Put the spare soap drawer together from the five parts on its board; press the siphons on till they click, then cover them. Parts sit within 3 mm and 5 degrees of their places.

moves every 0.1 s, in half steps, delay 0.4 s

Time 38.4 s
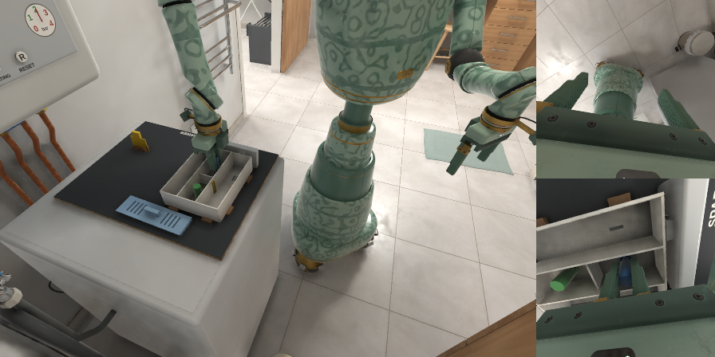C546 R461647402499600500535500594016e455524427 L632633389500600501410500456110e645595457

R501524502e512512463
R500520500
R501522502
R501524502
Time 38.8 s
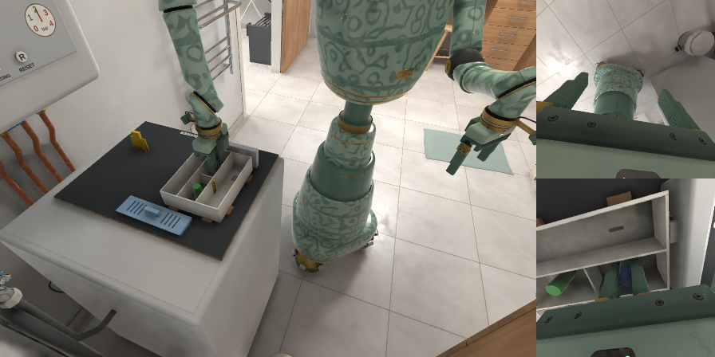C546 R461651402499600500535500594016e457526422 L632633389500600501410500456110e645595457

R501522502
R498514501
R498502501
R498498501
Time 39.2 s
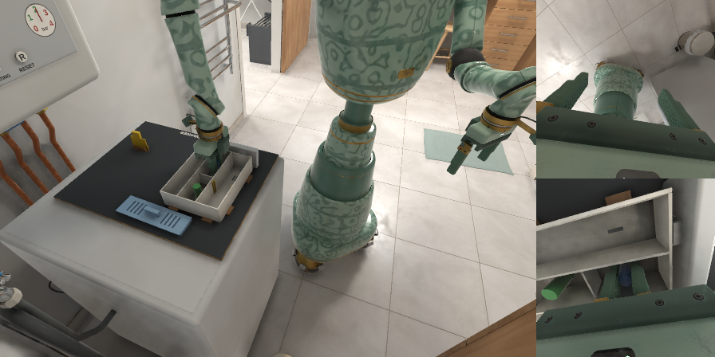C546 R461652402499600500535501593017e458526419 L632633389500600501410500456110e645594457

R498494501
R498492501
hold
hold
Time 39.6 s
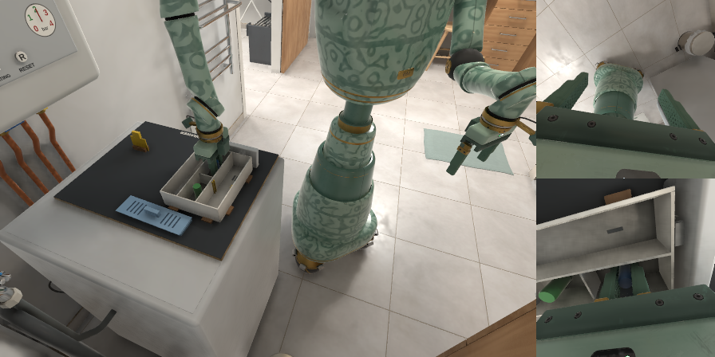C546 R461652402499600500535500594016e458527419 L632633389500600501410500456110e645595457

hold
R500496500500500500516
hold
hold
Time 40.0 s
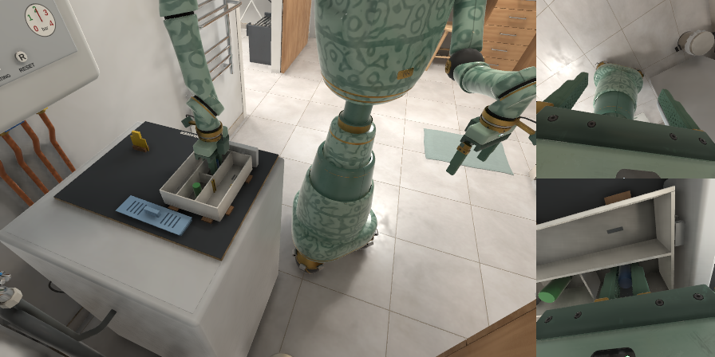C546 R461652403499600500535500594016e457526420 L632633389500600501410500456110e645595457

hold
R500498500
R500484500
R500466500
R501450502
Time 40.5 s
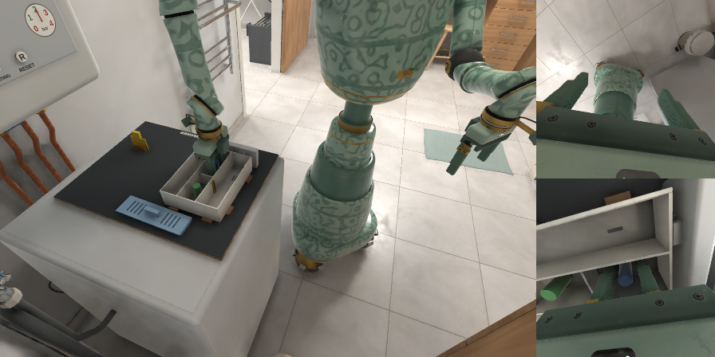C546 R461651403499600500535500594032e457526420 L632633389500600501410500456110e645595457

R498438501500498500516
R489432506499484506500
R473432511500468510500
R440446527500452516500e502454547
